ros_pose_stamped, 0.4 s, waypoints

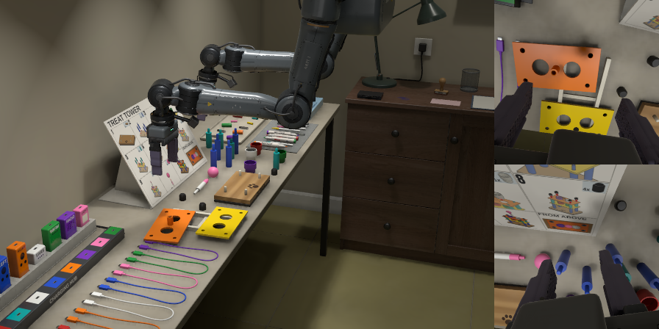R 532 -114 189, 14 8 -99, 25 -97 -4, 50. L 460 341 187, 0 0 -100, 0 -100 0, 94. Base. Camera -352 2002 926, 30 -88 -37, -95 -32 0
right_pose: {position: {x: 0.5320, y: -0.1144, z: 0.1889}, orientation: {x: -0.989, y: -0.125, z: -0.076, w: 0.031}}
right_gripper: {position: 0.0496}
left_pose: {position: {x: 0.4601, y: 0.3415, z: 0.1872}, orientation: {x: 1.000, y: 0.000, z: 0.000, w: 0.000}}
left_gripper: {position: 0.0940}
base: {forward: 0.0000, left: 0.0000, turn_left: 0.000}

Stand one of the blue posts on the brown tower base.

right_pose: {position: {x: 0.4580, y: -0.0920, z: 0.1298}, orientation: {x: -0.952, y: -0.256, z: -0.164, w: 0.046}}
right_gripper: {position: 0.0404}
left_pose: {position: {x: 0.4601, y: 0.3414, z: 0.1871}, orientation: {x: 1.000, y: 0.000, z: 0.000, w: 0.000}}
base: {forward: 0.0000, left: -0.0003, turn_left: 0.000}
